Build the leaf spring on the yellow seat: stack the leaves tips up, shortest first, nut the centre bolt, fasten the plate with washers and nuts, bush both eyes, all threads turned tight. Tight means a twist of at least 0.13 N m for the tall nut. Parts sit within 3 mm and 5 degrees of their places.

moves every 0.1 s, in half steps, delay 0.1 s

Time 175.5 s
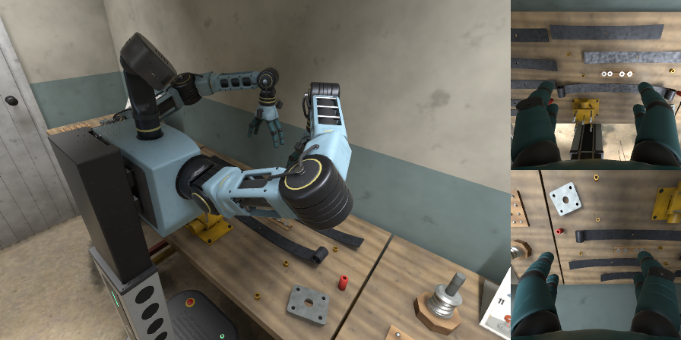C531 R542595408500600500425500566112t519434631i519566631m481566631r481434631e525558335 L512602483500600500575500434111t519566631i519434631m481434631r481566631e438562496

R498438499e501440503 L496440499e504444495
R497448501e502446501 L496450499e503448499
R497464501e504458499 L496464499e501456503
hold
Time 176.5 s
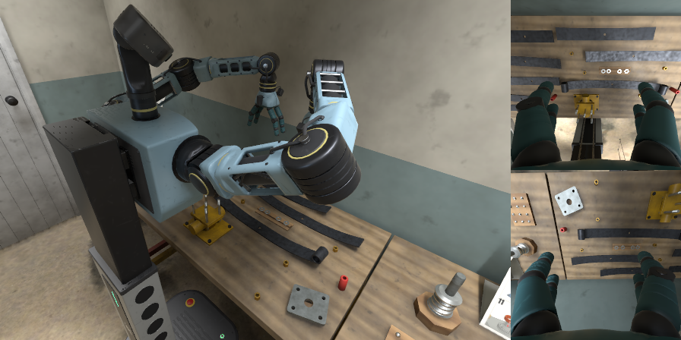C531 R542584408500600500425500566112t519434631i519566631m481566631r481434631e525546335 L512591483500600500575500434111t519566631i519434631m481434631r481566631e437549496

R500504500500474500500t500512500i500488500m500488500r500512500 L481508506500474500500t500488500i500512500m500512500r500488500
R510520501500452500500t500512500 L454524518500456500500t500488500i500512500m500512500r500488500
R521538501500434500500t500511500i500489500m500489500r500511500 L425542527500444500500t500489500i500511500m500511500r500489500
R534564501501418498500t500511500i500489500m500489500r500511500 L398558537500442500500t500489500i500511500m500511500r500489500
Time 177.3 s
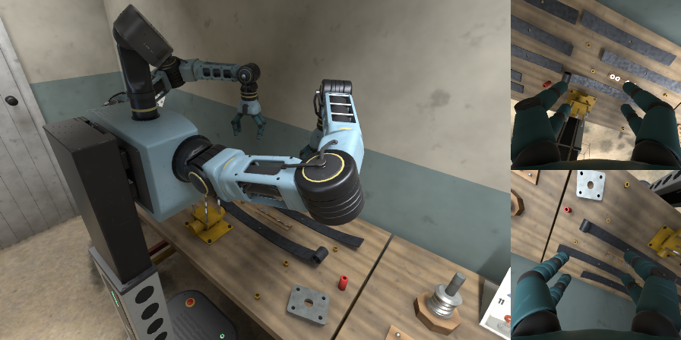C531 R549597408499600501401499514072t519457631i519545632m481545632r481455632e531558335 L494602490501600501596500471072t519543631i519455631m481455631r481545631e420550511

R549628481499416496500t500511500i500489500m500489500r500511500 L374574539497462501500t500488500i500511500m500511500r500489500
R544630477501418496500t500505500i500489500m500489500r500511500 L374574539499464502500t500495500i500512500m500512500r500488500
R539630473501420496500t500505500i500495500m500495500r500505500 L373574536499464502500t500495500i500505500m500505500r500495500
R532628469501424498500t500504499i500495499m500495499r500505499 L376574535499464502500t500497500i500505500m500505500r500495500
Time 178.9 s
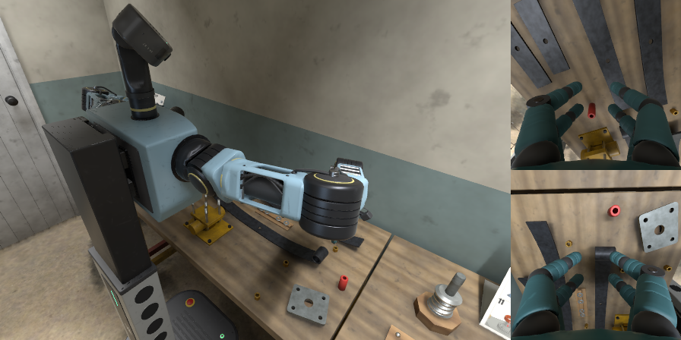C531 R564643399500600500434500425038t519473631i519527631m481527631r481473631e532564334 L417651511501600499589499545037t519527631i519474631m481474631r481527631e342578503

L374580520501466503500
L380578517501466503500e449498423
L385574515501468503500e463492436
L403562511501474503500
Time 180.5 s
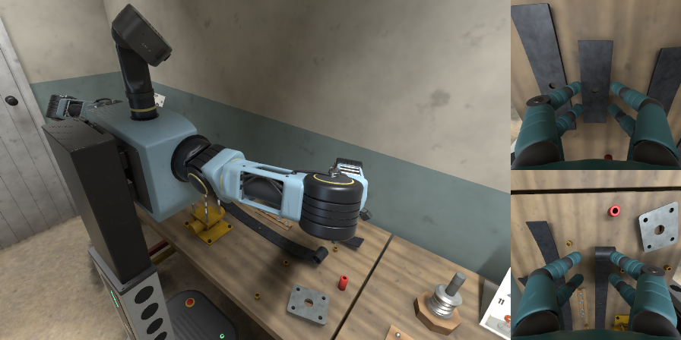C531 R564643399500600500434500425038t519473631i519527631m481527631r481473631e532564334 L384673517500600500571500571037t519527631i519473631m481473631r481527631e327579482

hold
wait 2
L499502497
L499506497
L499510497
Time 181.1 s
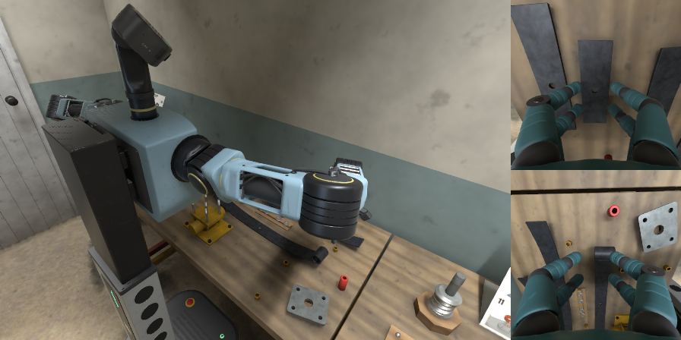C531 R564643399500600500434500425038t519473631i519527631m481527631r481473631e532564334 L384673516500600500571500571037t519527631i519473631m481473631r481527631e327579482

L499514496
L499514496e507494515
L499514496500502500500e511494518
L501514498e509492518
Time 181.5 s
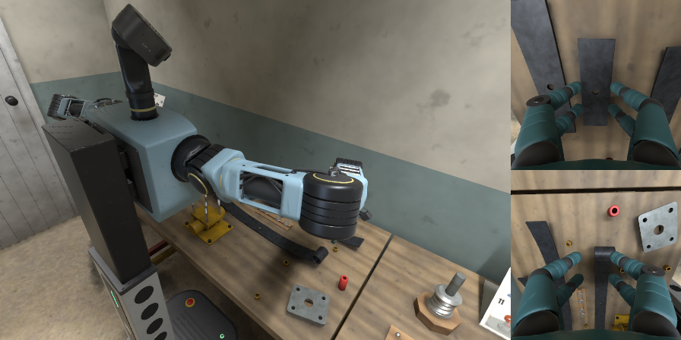C531 R564643399500600500434500425038t519473631i519527631m481527631r481473631e532564334 L384675516500600500571500571037t519527631i519473631m481473631r481527631e328579483

L499516497e509498516
L501514498e507496515
L499514497
L501514498
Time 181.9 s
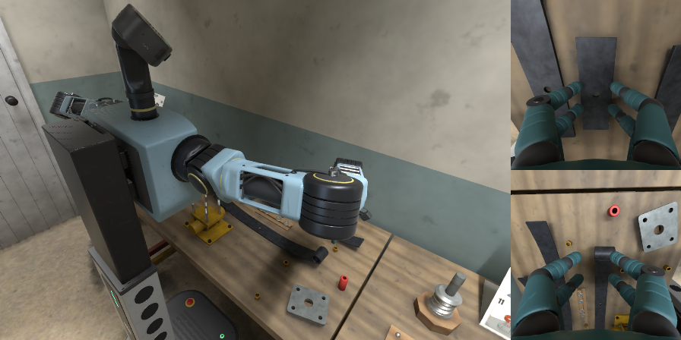C531 R564643399500600500434500425038t519473631i519527631m481527631r481473631e532564334 L384677516500600500571500570037t519527631i519473631m481473631r481527631e329578486

L499514497
L498516499
L498498499
L498498499
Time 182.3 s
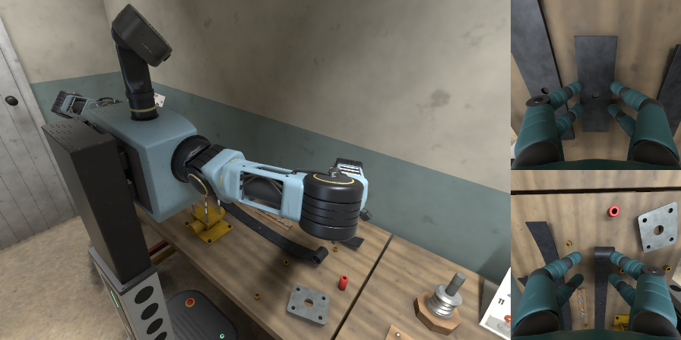C531 R564643399500600500434500425038t519473631i519527631m481527631r481473631e532564334 L384679516500600500571500570037t519527631i519474631m481474631r481527631e330578487

Li500499501m500499501r500501501
hold
Lt500500499
hold
L498502499
L498508499
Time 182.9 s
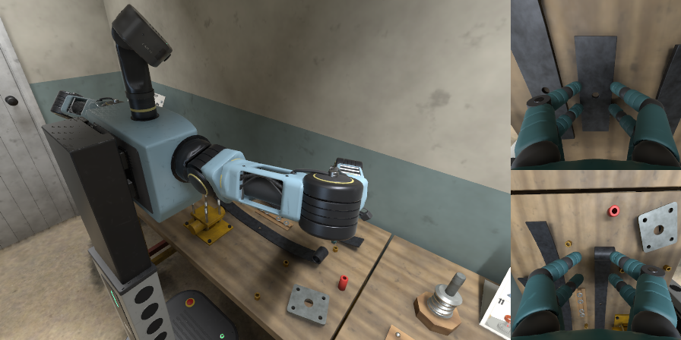C531 R564643399500600500434500425038t519473631i519527631m481527631r481473631e532564334 L384678516500600500571500570038t519527631i519473631m481473631r481528632e330578487

L498510499t500496501i500505500m500505500r500494500
Lm500506500
Li500505500
L496510499500500500500t500494500i500506500m500506500r500493500
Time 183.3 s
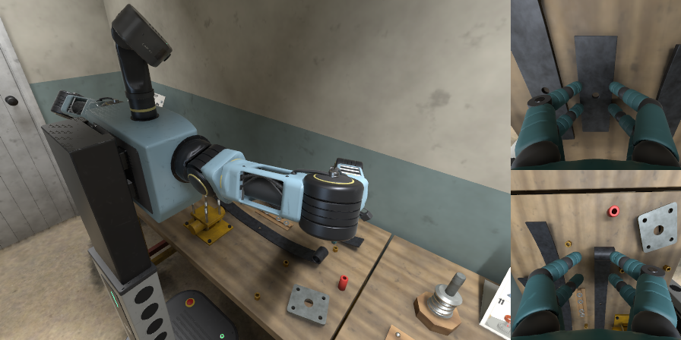C531 R564643399500600500434500425038t519473631i519527631m481527631r481473631e532564334 L384678516500600500571500570035t519526632i519474631m481474632r481527632e330577487

L496510499t500494499m500506499r500493499
Lt500494499i500506499m500506499r500493499
Lt500499500i500501500m500501500r500493500
Lt500494499i500508498m500508498r500492498
Lt500484494i500524491m500524491r500475490
Lt500474488i500538480m500538480r500462479
Lt500470485i500543475m500543475r500457474
L496512499
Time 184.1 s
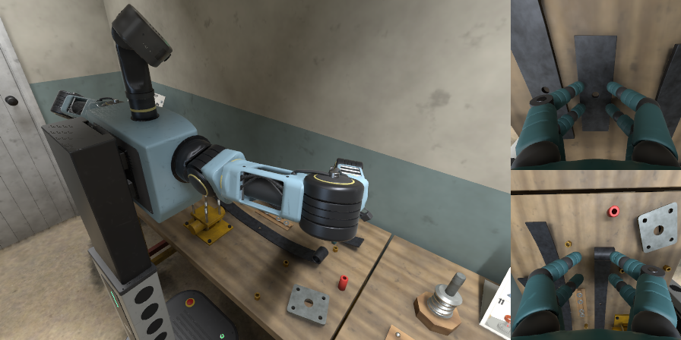C531 R564643399500600500434500425038t519473631i519527631m481527631r481473631e532564334 L384678516500600500571500570030t519523631i519476631m481477631r481523632e330577487

Lr500458475
hold
L496510499
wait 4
L496508499
L496504499
L496500499
L501492498
L510478497
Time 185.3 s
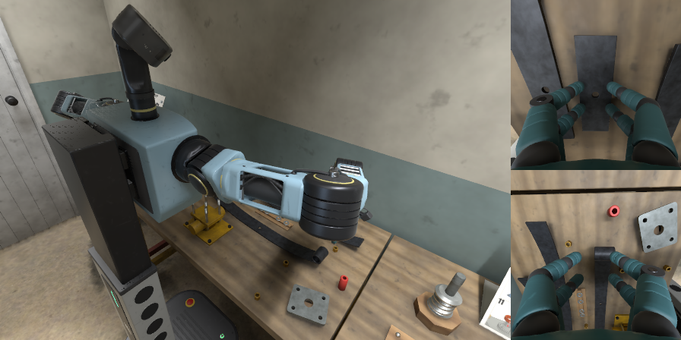C531 R564643399500600500434500425038t519473631i519527631m481527631r481473631e532564334 L384678516500600500571500570030t519523631i519476631m481477631r481523632e330577487

L532462492500498500500
L563448488
L591440481
L610440475500498500500
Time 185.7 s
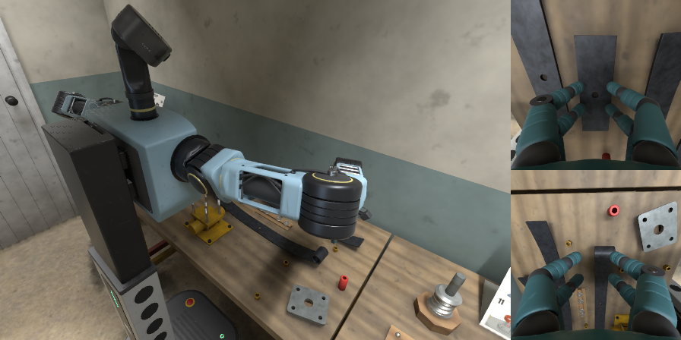C531 R563643399500600500434500425038t519473631i519527631m481527631r481473631e532564334 L390673515500600500571500571030t519522631i519476631m481476632r481523632e330577487

L621442468500498500500
L623444462500498500500
L625442459500498500500
L621442451500498500500
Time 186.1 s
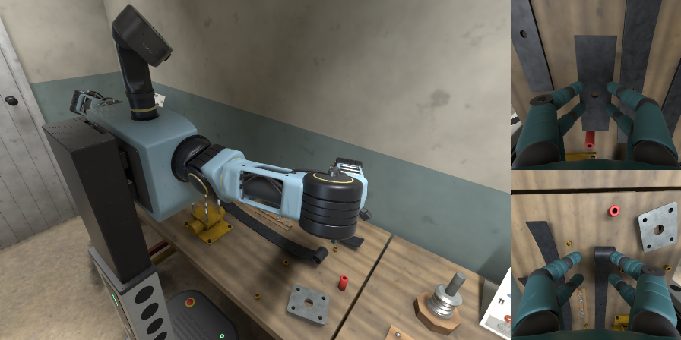C531 R564643399500600500434500425038t519473631i519527631m481527631r481473631e532564334 L409664510499600500570500572030t519522631i519476631m481476632r481523632e338579499

L618442446
L616440441501498498500e615490576
L610440434
L604438426
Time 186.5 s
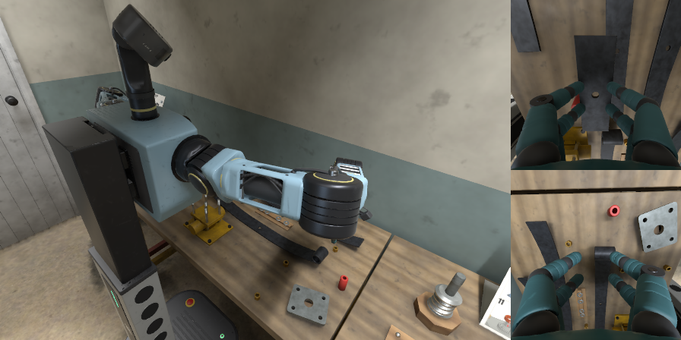C531 R564643399500600500434500425038t519473631i519527631m481527631r481473631e532563334 L428655502499600500569500573030t519522631i519476631m481476632r481523632e354579512

L597438417498498499500
L589438408498498499500
Re500502500 L579440400e635476526
L570444391499498497500e635474513
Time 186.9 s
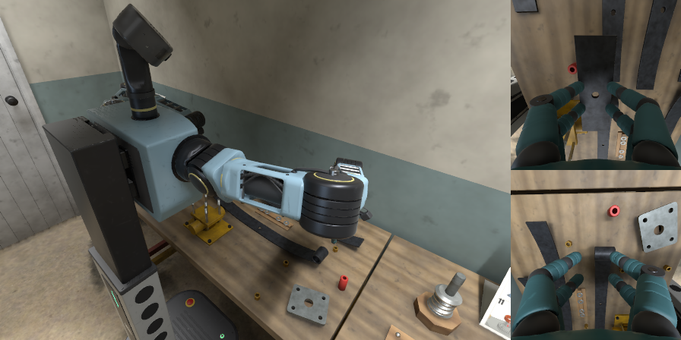C531 R564643399500600500434500425038t519473631i519527631m481527631r481473631e532563334 L442646491499600500568500573030t519522631i519476631m481476632r481523632e374576521

L558450383
L545460376498498499500
L533472374498498499500
L523486379
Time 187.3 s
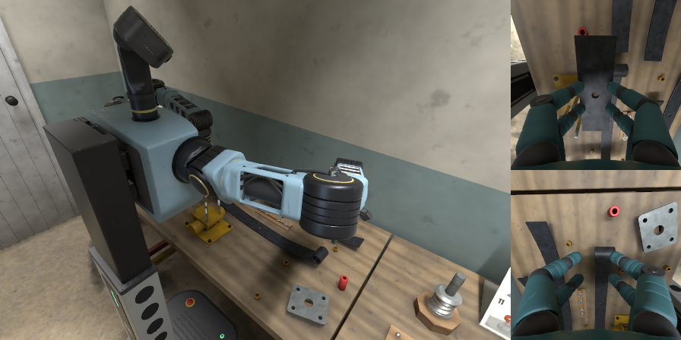C531 R564643399500600500434500425038t519473631i519527631m481527631r481473631e531563334 L453638473500600501567500574030t519522631i519476631m481476632r481523632e396572522

L515498389498498499500
L511508402
L507514418
L504516434
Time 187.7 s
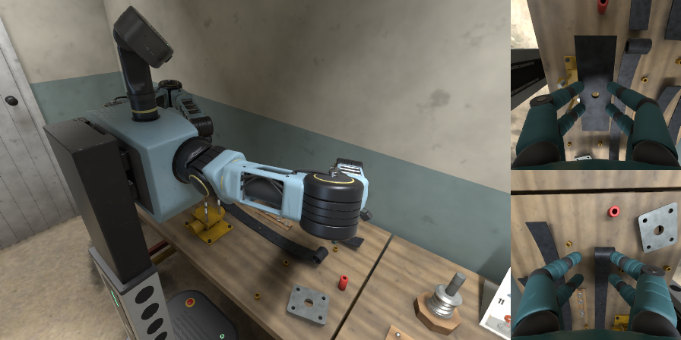C531 R564643399500600500434500425038t519473631i519527631m481527631r481473631e531564334 L457637453499600501566500575030t519522631i519476631m481476632r481523632e415572518

L503514448
L502512463
L501508473
L498506480
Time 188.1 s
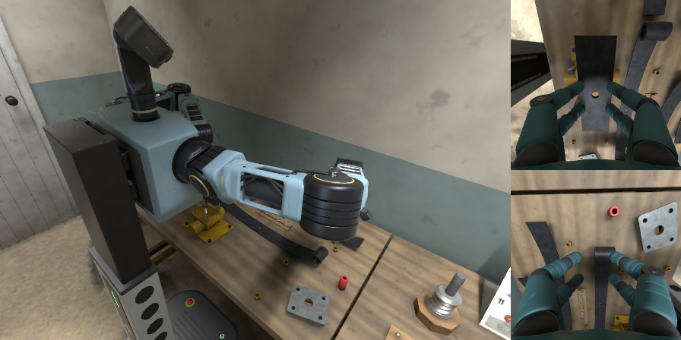C531 R564643399500600500434500425038t519473631i519527631m481527631r481473631e531564334 L458640445499600500566500575030t519522631i519476631m481476632r481523632e425574513

L499504485
L498504489
L499502491
hold
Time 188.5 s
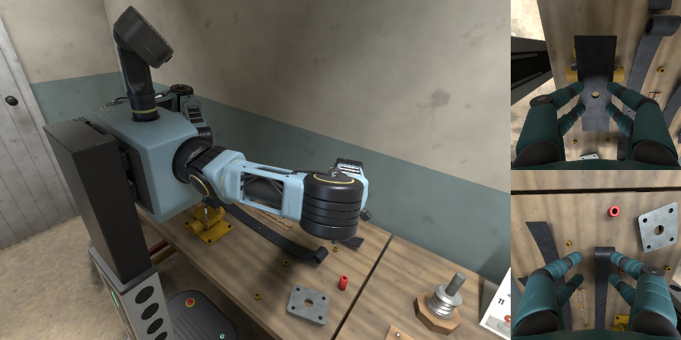C531 R564643399500600500434500425038t519473631i519527631m481527631r481473631e531564334 L458641443499600500566500575030t519522631i519476631m481476632r481523632e427575512

L499500497500498500500
hold
L496498499
hold
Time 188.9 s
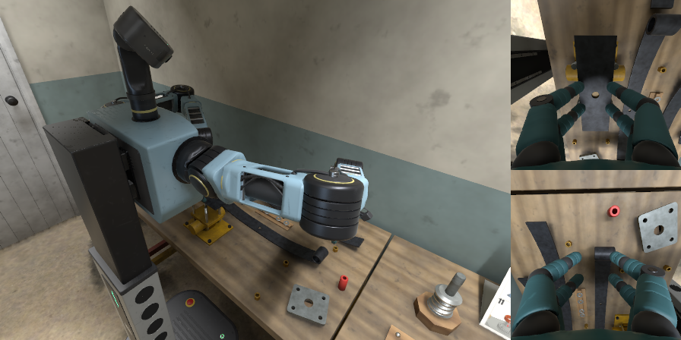C531 R564643399500600500434500425038t519473631i519527631m481527631r481473631e531564334 L459642442499600500566500575030t519522631i519476631m481476632r481523632e428575511

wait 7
L496496501
hold
hold
hold
L496498499
L496502501501500498500
L493506502
L492510504
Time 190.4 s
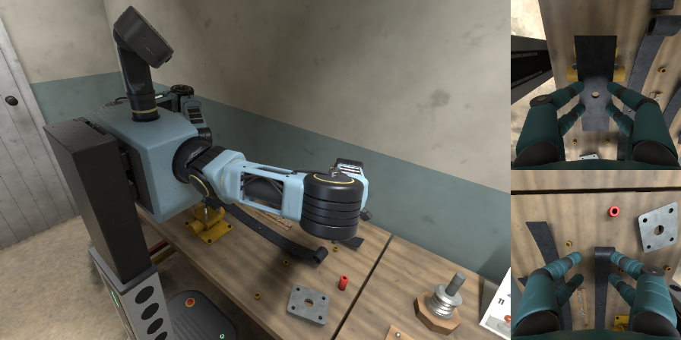C531 R564643399500600500434500425038t519473631i519527631m481527631r481473631e531564334 L458641442499600500566500575030t519522631i519476631m481476632r481523632e428575511

L493510502
L496512501
L496512499
L498512499
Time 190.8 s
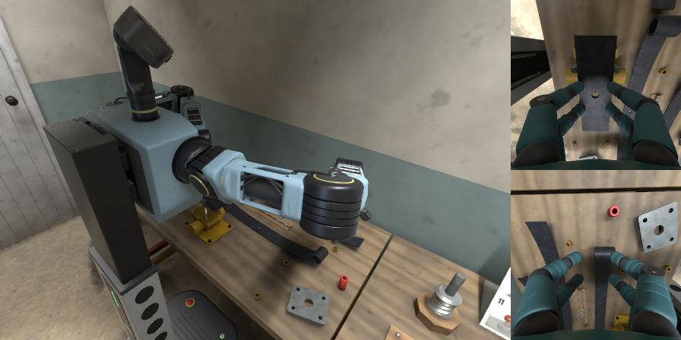C531 R564643399500600500434500425038t519473631i519527631m481527631r481473631e531564334 L458643443500600500566500575030t519522631i519476631m481476632r481523632e428576512

L498512499
L497512501
L496512501
L496508501
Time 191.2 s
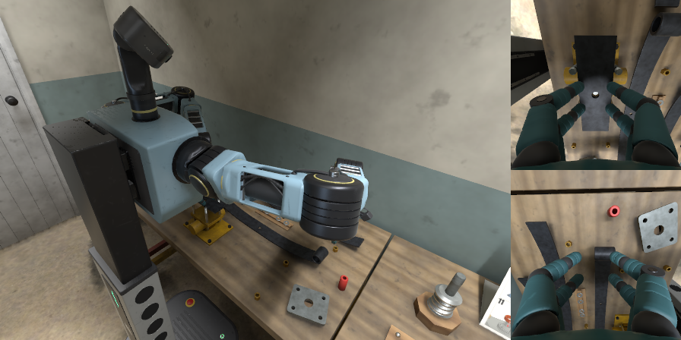C531 R564643399500600500434500425038t519473631i519527631m481527631r481473631e531564334 L458646442500600500566500575030t519522631i519476631m481476632r481523632e428577511

hold
hold
hold
L496510501
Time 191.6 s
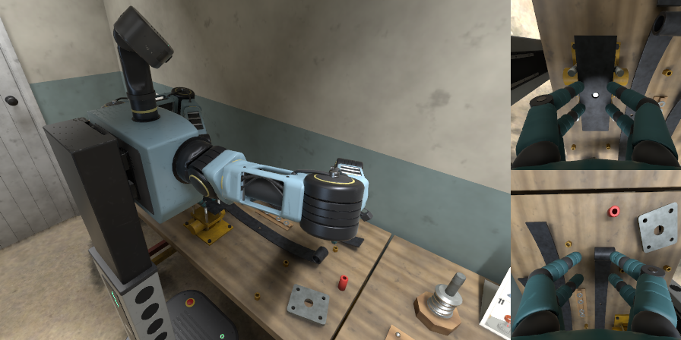C531 R564643399500600500434500425038t519473631i519527631m481527631r481473631e531564334 L458647442500600500566500575030t519522631i519476631m481476632r481523632e428578511

L497524501
L497540501
L496548501
L496552501
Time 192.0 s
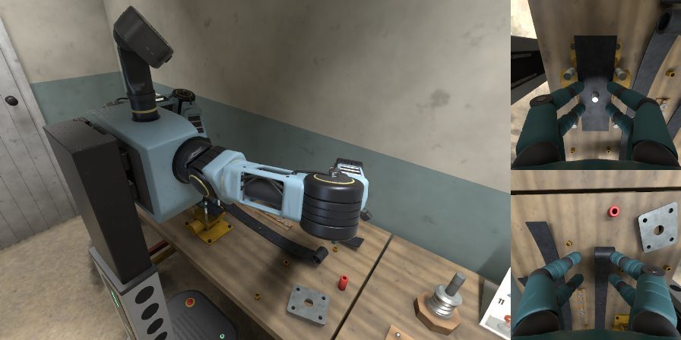C531 R564643399500600500434500425038t519473631i519527631m481527631r481473631e531564334 L458650443500600500566500575030t519522631i519476631m481476632r481523632e428580511

L496548501
L496540501
L496528501
L496516501
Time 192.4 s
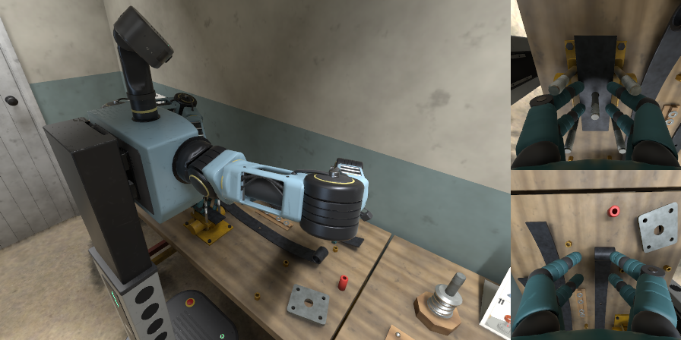C531 R564643399500600500434500425038t519473631i519527631m481527631r481473631e531564334 L458659443500600500566500575030t519522631i519476631m481476632r481523632e428584510

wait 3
L496502501t500473488i500539479m500539479r500461479
Lt500486494i500524490m500523490r500477490
L496500501t500501499i500502498m500502498r500499498
L496498501t500507500i500494500m500494500r500507500
Lt500508500i500493500m500493500r500508500
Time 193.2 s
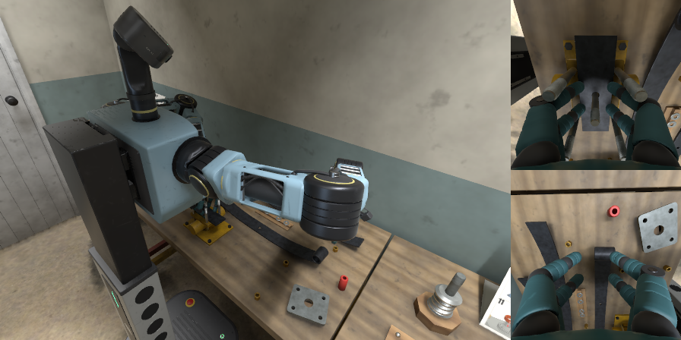C531 R564643399500600500434500425038t519473631i519527631m481527631r481473631e531564334 L458661443500600500566500575030t519523631i519476631m481477631r481523631e428585510

L497494501i500492500m500492500r500508500
L498478499t500503500i500496500m500496500r500504500
L498458499i500499500m500499500r500501500
L498428499t500499500e495460509
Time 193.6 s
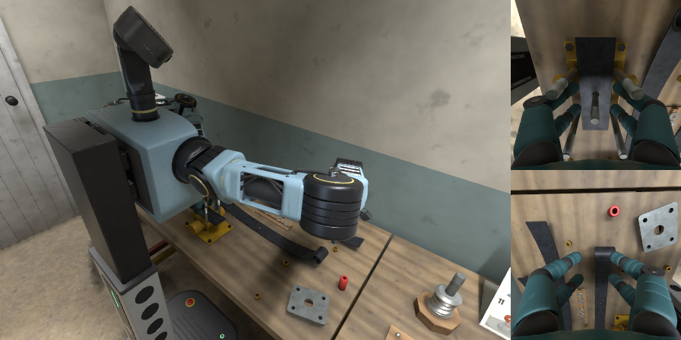C531 R564643399500600500434500425038t519473631i519527631m481527631r481473631e532564334 L457659443500600500566500575044t519530631i519469631m481470631r481530631e428585510

L497406503e493446508
L497396522t500493499i500510498m500511498r500489498
L496402549t500497500i500503500m500503500r500497500
L494430585t500491498i500514497m500514497r500486497
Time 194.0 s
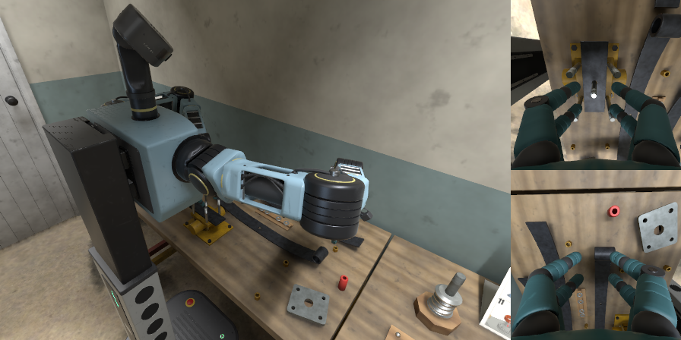C531 R564643399500600500434500425038t519473631i519527631m481527631r481473631e532563334 L458647443500600500566500575041t519529631i519471631m481471631r481529631e427577512

L490460615t500501501i500498501m500498501r500502501
L480488635500500500500m500497501
L470506642
L458520640
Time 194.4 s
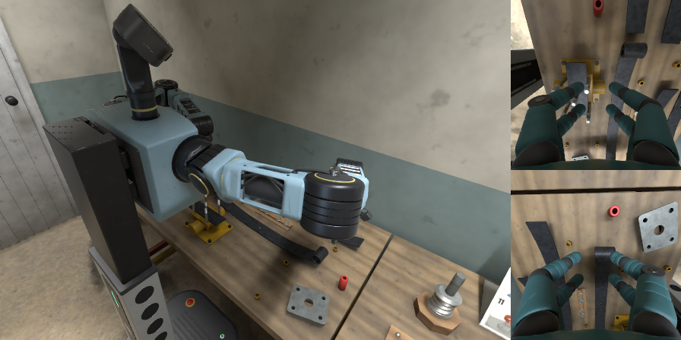C531 R564643399500600500434500425038t519473631i519527631m481527631r481473631e532563334 L456638462500600500566500575034t519526631i519475631m481475631r481525631e410572519

L449528635
L440536629
L429540624
L417544615
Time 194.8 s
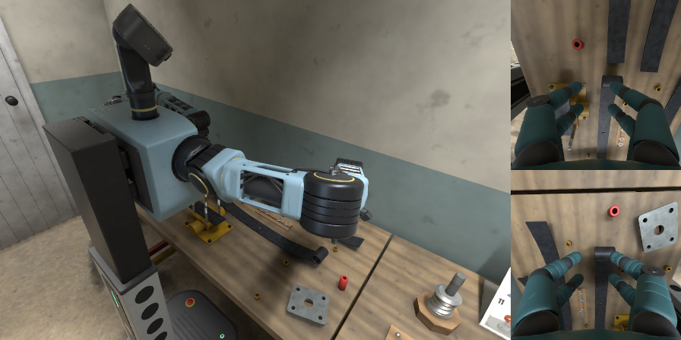C531 R564643399500600500434500425038t519473631i519527631m481527631r481473631e532563334 L449643483501600499566500575037t519527631i519473631m481473631r481526631e386574523

L407546608
L395548595
L386550585
L378550572
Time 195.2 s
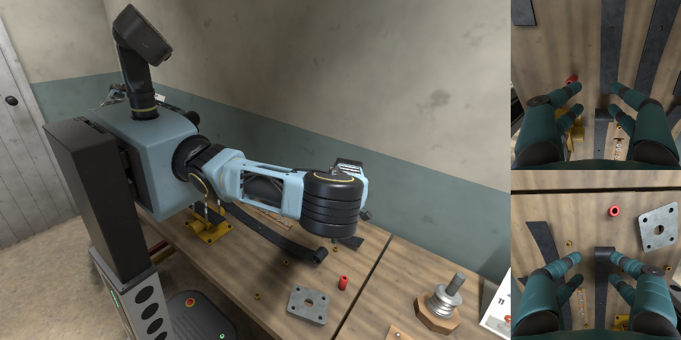C531 R564643399500600500434500425038t519473631i519527631m481527631r481473631e532563334 L435650500501600499566500575037t519527631i519473631m481473631r481526631e364577517

L371552559
L366550544
L362550532e396500396
L358546518e404500386
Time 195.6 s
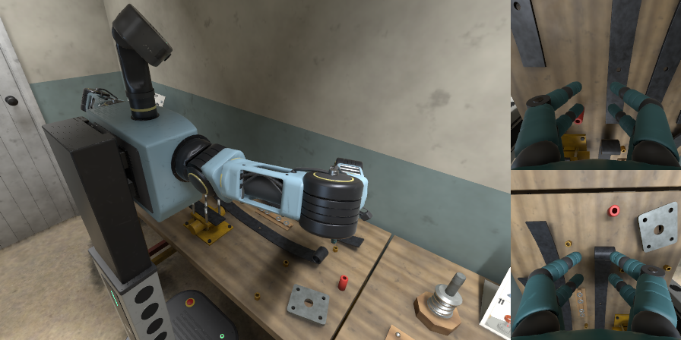C531 R564643399500600500434500425038t519473631i519527631m481527631r481473631e532563334 L418657509501600499566500575037t519527631i519473631m481473631r481526631e344578505

L358546506
L359544491
L360544481
L365540474
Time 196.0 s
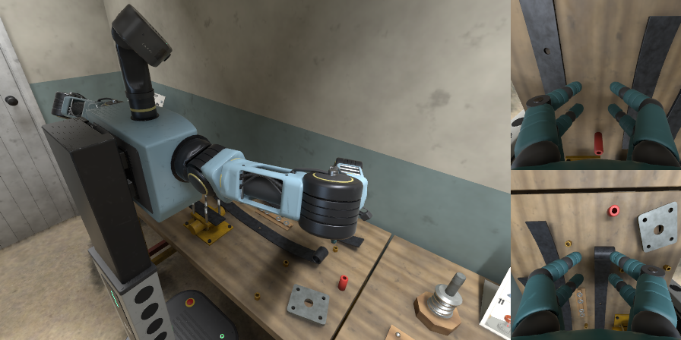C531 R563643399500600500434500425038t519473631i519527631m481527631r481473631e532563334 L392665511501600500566499575037t519527631i519473631m481473631r481526631e330578486

L373538469e468474398
L395530468
L419524470
L452514479
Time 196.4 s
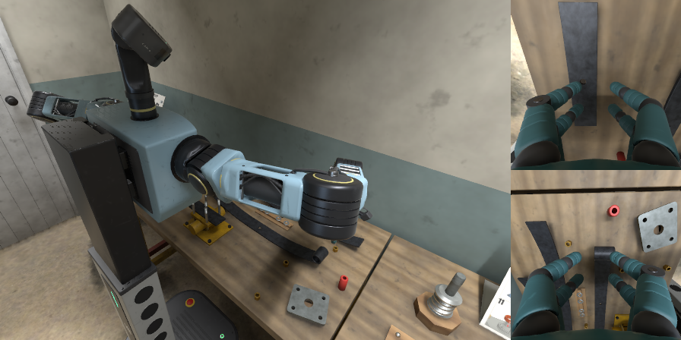C531 R563643399500600500434500425038t519473631i519527631m481527631r481473631e532564334 L373671506501600500566499575037t519527631i519473631m481473631r481526631e323573469

hold
L491502497
hold
hold
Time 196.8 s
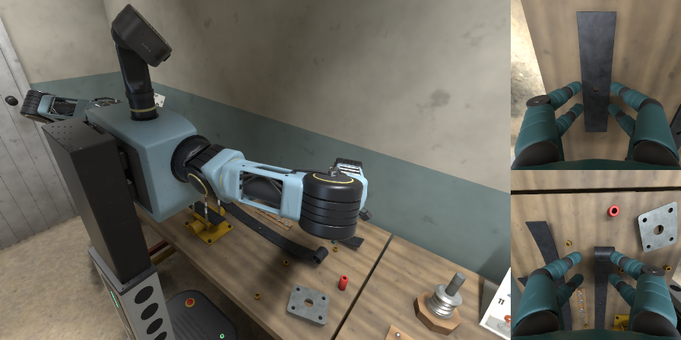C531 R564643399500600500434500425038t519473631i519527631m481527631r481473631e532564334 L369673504501600500566500575037t519527631i519473631m481473631r481526631e322571465

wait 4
L503500499
hold
hold
hold
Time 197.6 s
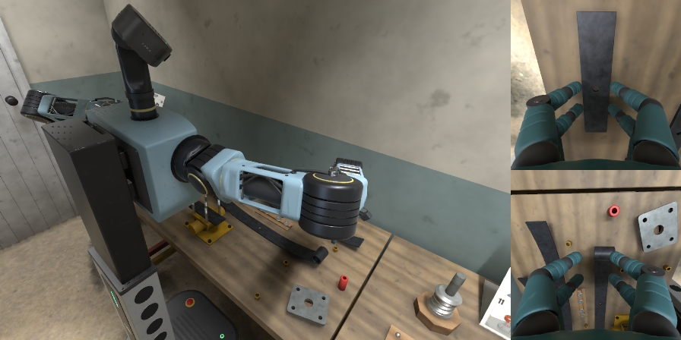C531 R564643399500600500434500425038t519473631i519527631m481527631r481473631e532564334 L369673504500600500566500575037t519527631i519473631m481473631r481526631e322571465

hold
L500510500500498500500
L500520500
L500528500
L500528500499500502500
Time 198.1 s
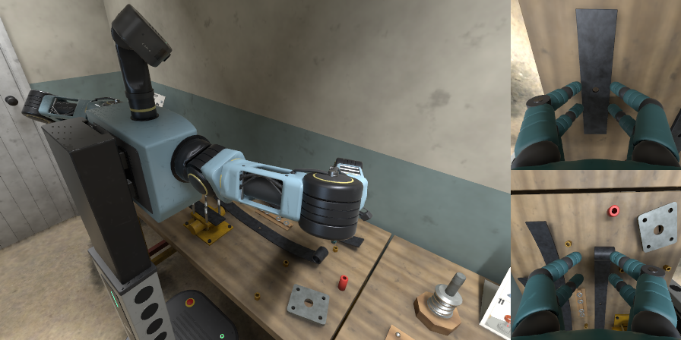C531 R564643399500600500434500425038t519473631i519527631m481527631r481473631e532564334 L369674504500600500565500576037t519527631i519473631m481473631r481526631e323572466

L500528500
L500524500
L498516499
hold
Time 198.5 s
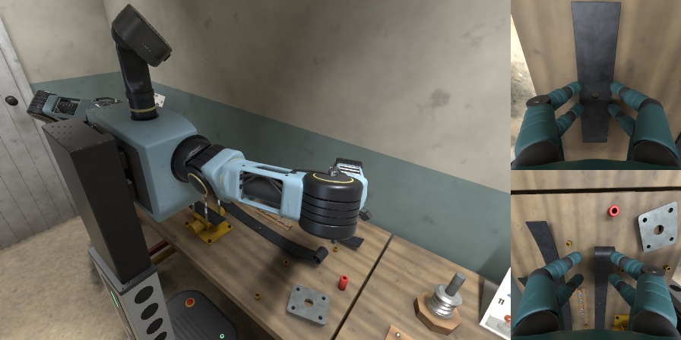C531 R564643399500600500434500425038t519473631i519527631m481527631r481473631e532564334 L369678504500600500565500576037t519527631i519473631m481473631r481526631e323573470

L498508499t500495500i500505500m500505500r500495500
hold
Lt500495500
Lt500494500i500505500r500494500
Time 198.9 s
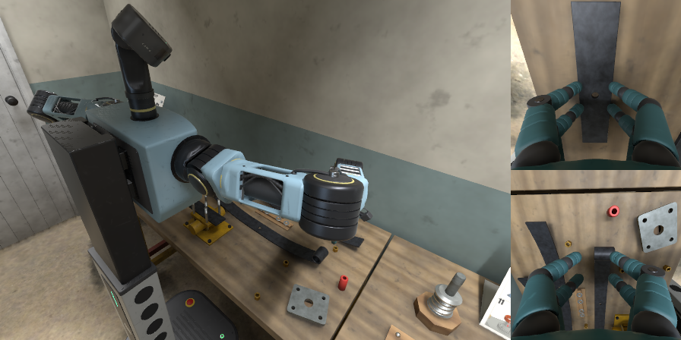C531 R564643399500600500434500425038t519473631i519527631m481527631r481473631e532564334 L370678504499600500565501576035t519525631i519474631m481474631r481526631e323573470

Lt500494500i500505500m500505500r500494500
Lt500494500i500501500
Lt500499500m500501500r500494500
Lt500493497i500510497m500509497r500491497
Lt500483493i500526490m500526490r500475489
Lt500473487i500540480m500539480r500462479
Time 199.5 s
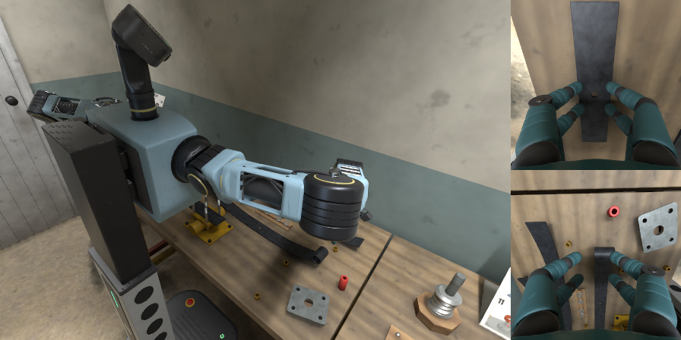C531 R564643399500600500434500425038t519473631i519527631m481527631r481473631e532564334 L370678504500600500565500576030t519521632i519475631m481475631r481521632e323573470

Lt500470485i500543476m500542477r500459475
L496512499
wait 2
L496510499
L496508499
hold
L496510499
hold
L496506499
L496504499
L496500499
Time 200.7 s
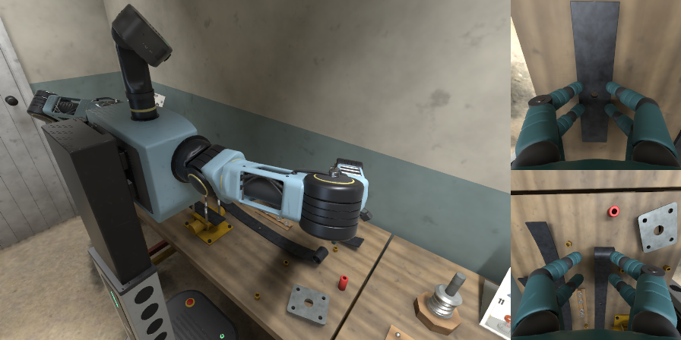C531 R564643399500600500434500425038t519473631i519527631m481527631r481473631e532564334 L370678504500600500565500576030t519521631i519475631m481475631r481521631e323573470

L502490501
L513478505
L538464511
L569454520
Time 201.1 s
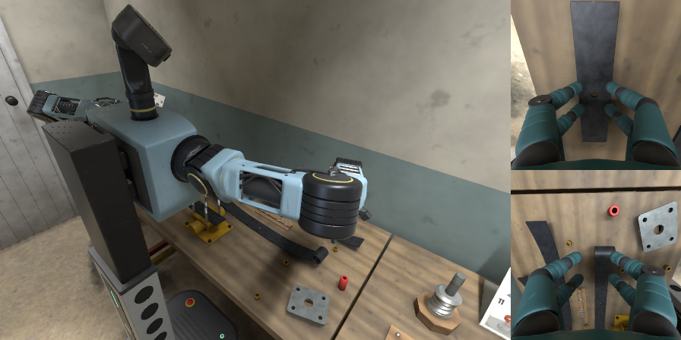C531 R563643399500600500434500425038t519473631i519527631m481527631r481473631e532564334 L371677505499600500565501576030t519521631i519475631m481475631r481521631e323573470

L600446524
L620446525
L631448520
L633450513
